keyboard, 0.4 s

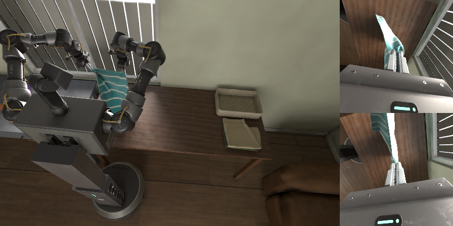R -295 878 959, -16 98 15, 11 -13 99, 3. L -530 893 980, 19 97 12, 8 -14 99, 4. Base. Camera 1408, 3 82 57, 100 -4 0

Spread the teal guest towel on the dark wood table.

R> r1 x3 L> a1 x4
